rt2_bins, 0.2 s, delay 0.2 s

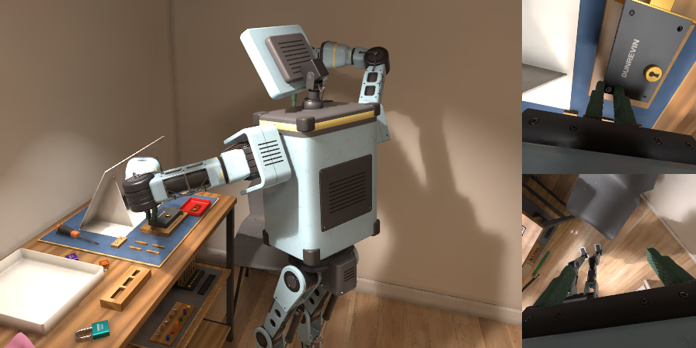R 436 -362 1259, 0 0 -100, 0 -100 0, 110. L 431 406 917, 1 0 -100, -80 -59 -1, 16. Base. Camera -921 972 1728, 71 -58 -40, -62 -79 3

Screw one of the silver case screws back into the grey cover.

0 128 128 128 128 128 128 0 128 128 129 128 128 127 254 128 128 128
